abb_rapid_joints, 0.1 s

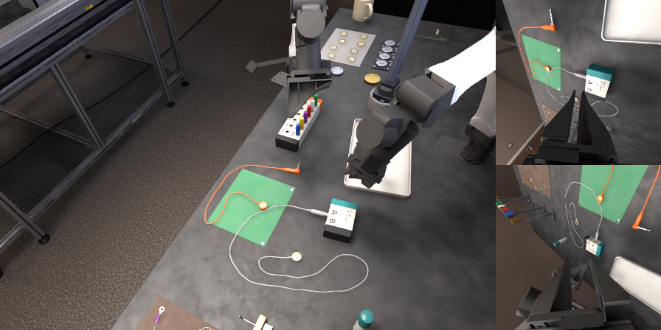R joints 36 -4 97 42 88 -90, 427 -80 242, 56 44 -70, -57 -42 -71, 34. L joints 22 16 87 51 78 36, 425 87 139, 33 -35 -88, -12 91 -41, 11. Camera 943 268 792, -46 -46 -76, -63 77 -8
T_ROB_R: MoveAbsJ [36.2,-3.6,96.8,41.6,88.5,-90.2], vmax, fine, tool0;
T_ROB_R: g_MoveTo 33.6;
T_ROB_L: MoveAbsJ [22.2,15.8,86.6,50.9,78.5,36.0], vmax, fine, tool0;
T_ROB_L: g_MoveTo 10.8;

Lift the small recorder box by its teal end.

T_ROB_L: MoveAbsJ [22.3,15.7,87.1,50.2,80.4,36.5], vmax, fine, tool0;
T_ROB_L: g_MoveTo 53.1;
